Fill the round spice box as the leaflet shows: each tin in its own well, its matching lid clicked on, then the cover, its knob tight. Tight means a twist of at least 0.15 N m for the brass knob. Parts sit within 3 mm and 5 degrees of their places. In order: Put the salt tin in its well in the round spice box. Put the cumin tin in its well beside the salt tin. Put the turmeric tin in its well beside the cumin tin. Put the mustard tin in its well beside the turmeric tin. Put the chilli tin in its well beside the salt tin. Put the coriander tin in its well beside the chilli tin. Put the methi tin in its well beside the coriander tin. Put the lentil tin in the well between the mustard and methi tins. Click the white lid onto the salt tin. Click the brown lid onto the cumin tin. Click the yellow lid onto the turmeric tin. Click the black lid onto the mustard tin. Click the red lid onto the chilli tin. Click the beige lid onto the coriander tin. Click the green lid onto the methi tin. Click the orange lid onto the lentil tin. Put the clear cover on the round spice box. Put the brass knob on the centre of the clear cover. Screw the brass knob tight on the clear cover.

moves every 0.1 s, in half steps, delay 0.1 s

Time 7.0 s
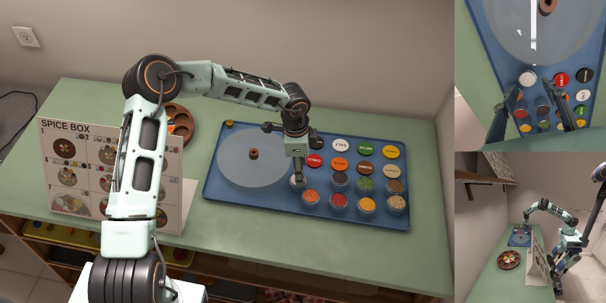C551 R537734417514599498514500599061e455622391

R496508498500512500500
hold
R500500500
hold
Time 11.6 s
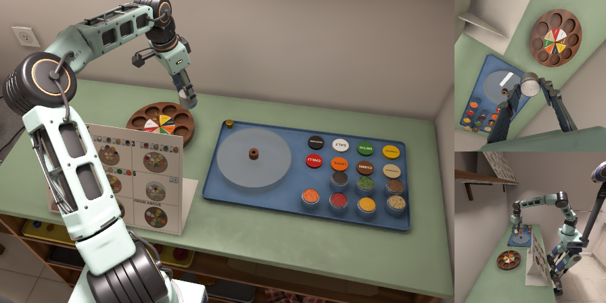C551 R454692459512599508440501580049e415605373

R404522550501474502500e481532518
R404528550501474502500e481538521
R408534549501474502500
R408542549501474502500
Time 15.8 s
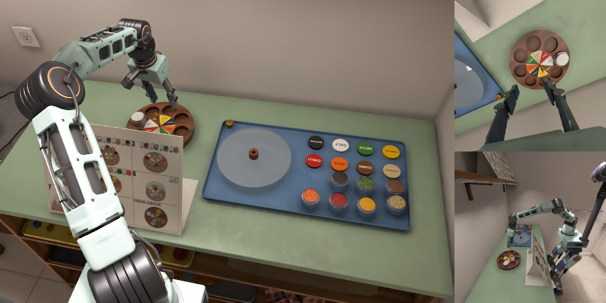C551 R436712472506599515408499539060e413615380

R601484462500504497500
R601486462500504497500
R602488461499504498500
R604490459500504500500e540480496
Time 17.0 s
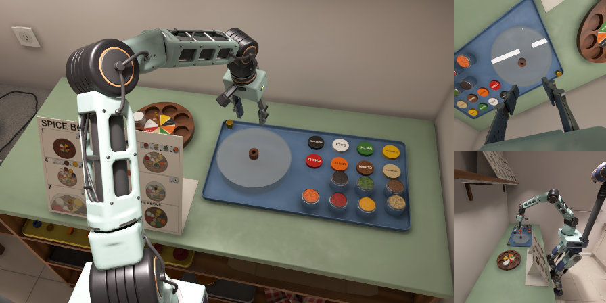C551 R505706445508598517412499547060e443601377

R602506461502504499500
R604506459500504497500
R601508459502504499500e558516504
R601508459502504499500
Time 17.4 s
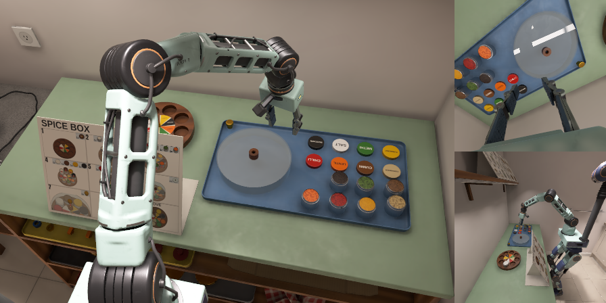C551 R528707437510598517413500549060e456602378

R602510461502504499500
R601512462502504499500
R602514461502504499500
R599516460502504499500
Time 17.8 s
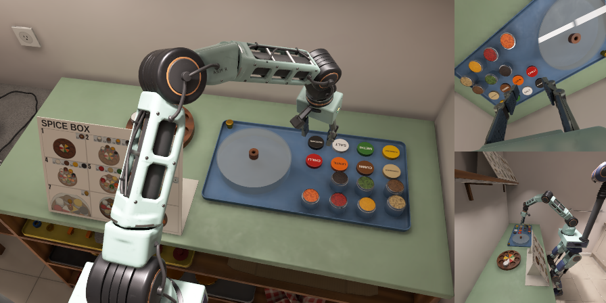C551 R548709429510598518414500552060e471607378

R599520460500504497500e567538497
R601524459502504496500e570544494
R598526462503504497500e572546487
R599528460e576552482
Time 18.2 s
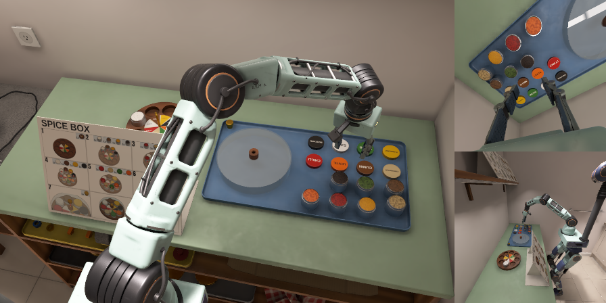C551 R572713420512598518416500554060e487616377

R596536463502504499500
R593544465
R584556467503504497500
R573566472503504497500
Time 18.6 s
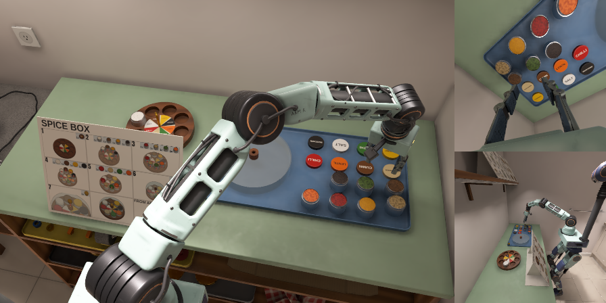C551 R594721411512598518417500556060e504630372

R546562483
R519548495
R506526501
hold
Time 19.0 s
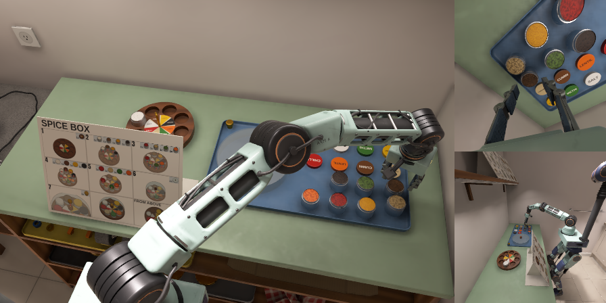C551 R604734407513597519418499558060e514643367

hold
hold
R498518501
R500534503
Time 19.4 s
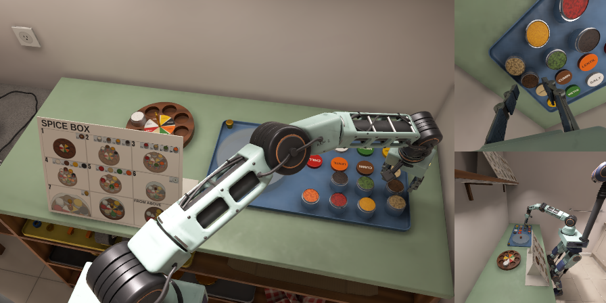C551 R605735407514597520419500558060e515643367

R500538503
R500530500
R499518498
R500506500
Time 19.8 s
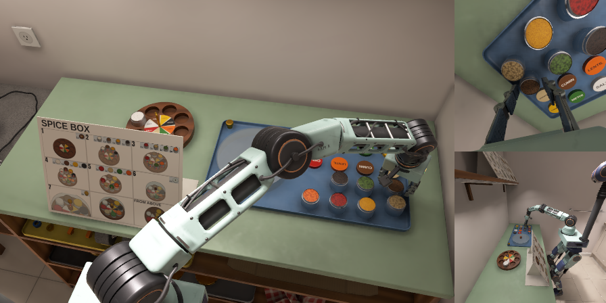C551 R604742407514597519419500558060e515647367

hold
R500500500500502500460
R500500500500502500460
R500500500500500500460
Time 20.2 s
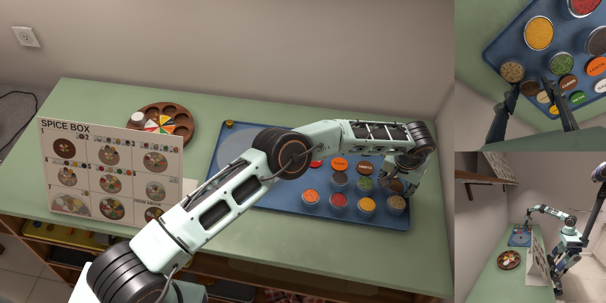C551 R604743407514597519419500558059e515648367

R500500500500500500460
R500500500500500500490
R500500500500500500490
R500500500500500500490
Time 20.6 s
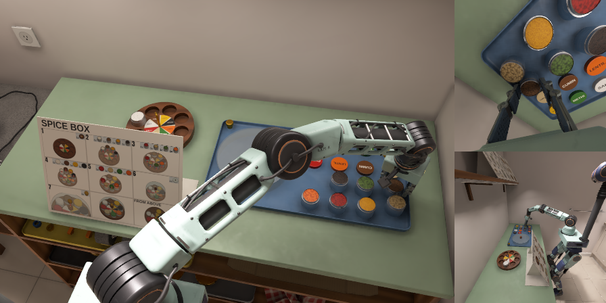C551 R604743407514597520419500559048e515648367

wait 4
R500480500
R497458500
R481434508500498500500e475452513
R460426520500496500500e455436524
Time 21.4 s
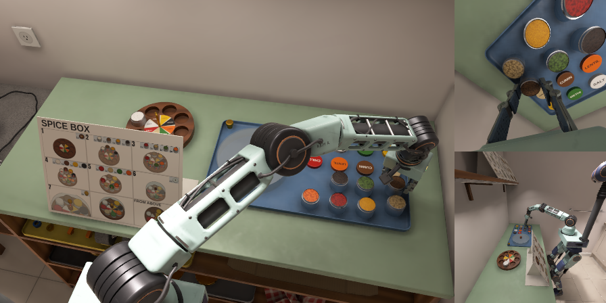C551 R604738407514597520419500559048e515644368

R436432532499494498500
R418450539500494500500
R406466543498494501500
R406476543498494501500
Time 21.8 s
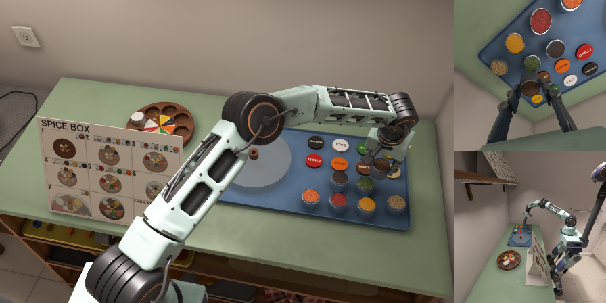C551 R589724415514597521417500555048e502628373

R404480547498492501500e428456525
R405484544498492501500
R405486544498494501500
R403488546500494503500
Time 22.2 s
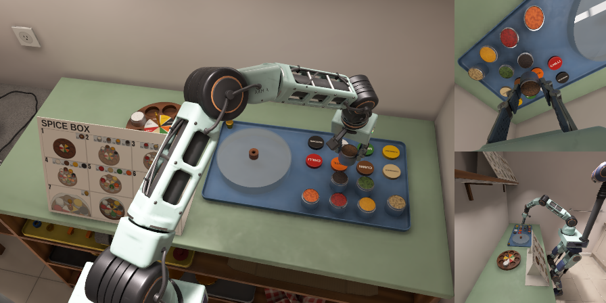C551 R568720424513597521414501550048e486618379

R403488546501494502500
R405492544500494500500e435478512
R403492546498494501500
R403494548498494501500
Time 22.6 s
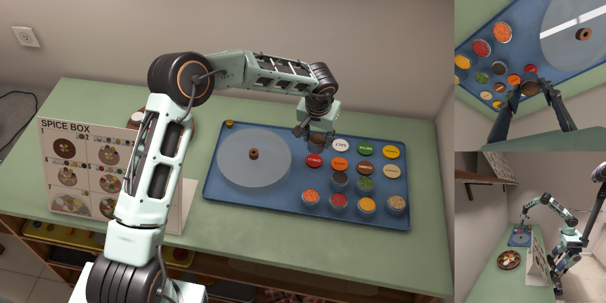C551 R546718434512597522411500547048e472610380

R406494546500494500500
R405496544500492500500
R401496547501492502500e441492504
R403498546500494503500
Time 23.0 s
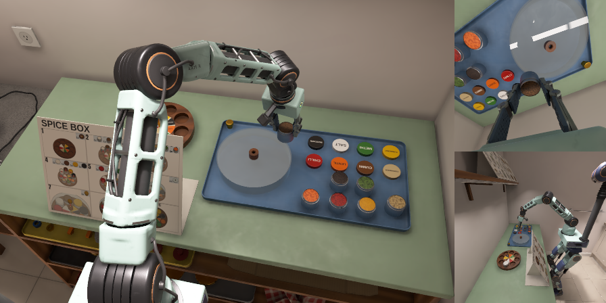C551 R525717444511597522409501542048e458607381

R401500547498494501500
R403500546500494500500
R403500546500494500500
R401500547501492502500
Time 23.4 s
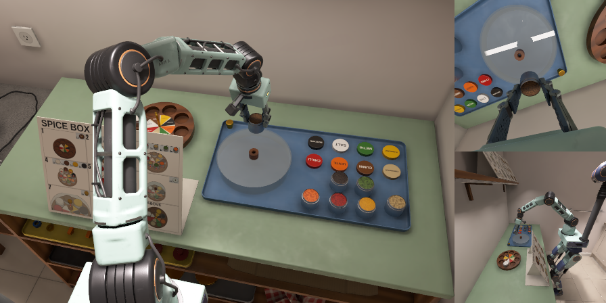C551 R506717453510597522408500539048e446607382

R403500546501492502500e446512503
R405502544500494500500e444516504
R401502547500494500500e450518505
R403504546500494500500
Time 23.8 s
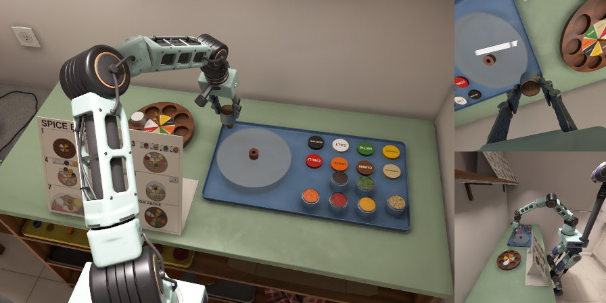C551 R482717464508597522406500533048e434609383

R401506547503494500500
R400506545503492500500
R402506544500492500500
R401508547500494500500
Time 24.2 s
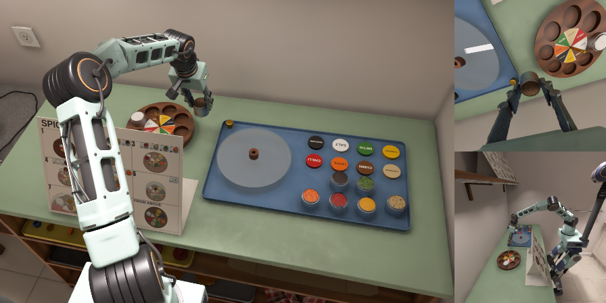C551 R464718473507597523404500529048e425614384

R403510546501494502500
R402510544501494502500e463544512
R405512544501494502500
R403516546501492502500
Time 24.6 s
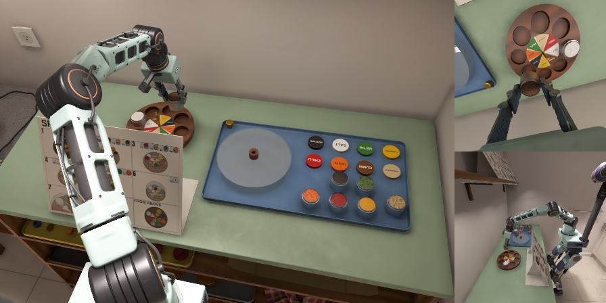C551 R439720484506597523403500524048e417622387

R407520545503492500500
R410524542503494500500
R436528529501496502500
R464528516501496502500
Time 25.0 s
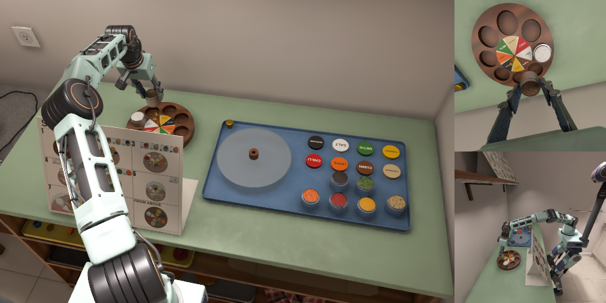C551 R420725493505597524402501520048e413635391

R488516507501498502500
hold
hold
hold
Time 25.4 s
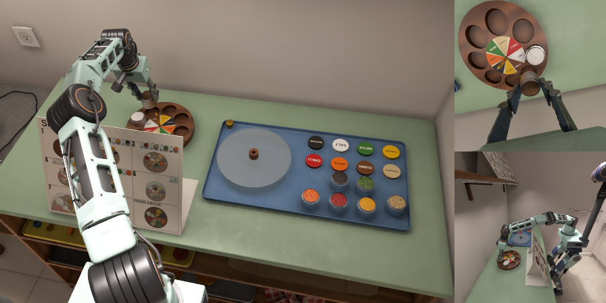C551 R417728495505597524402500519048e413640392

R500500500
R500512500
R500530500
R501544502
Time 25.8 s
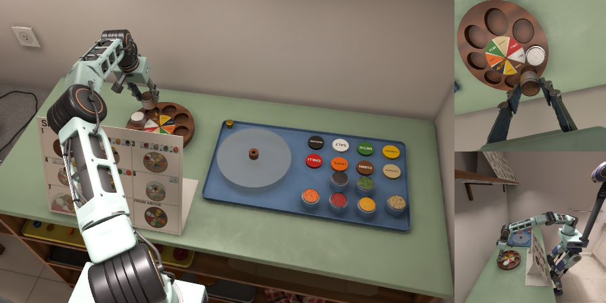C551 R417729495505597524402500519048e413641392

R500546500
R500540500
R500532500
R500522500
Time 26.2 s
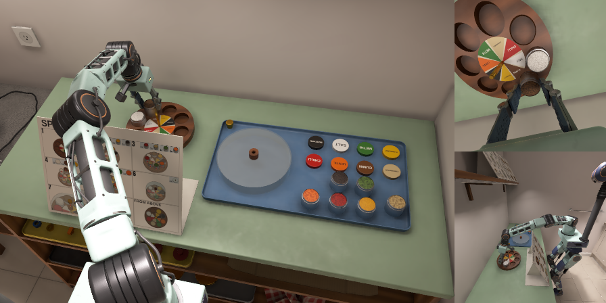C551 R417739495505597524402500519048e413646394

R500510500
hold
hold
R500500500500500500511
hold
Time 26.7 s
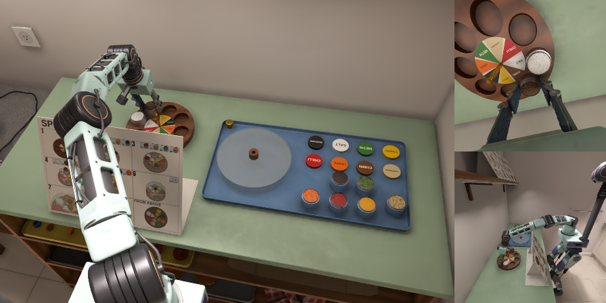C551 R417741495505597524402500519048e413647394

hold
hold
R499490498
R499470498
